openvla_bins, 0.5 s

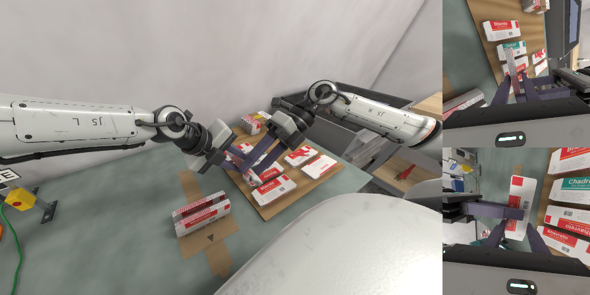R 83 66 421, -63 75 21, 63 34 70, 57. L 63 48 448, 63 34 69, 65 -72 -23, 32. Base. Camera 1315, 0 -77 -64

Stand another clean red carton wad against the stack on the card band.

127 128 128 128 128 128 134 128 128 129 128 128 128 22 128 128 128
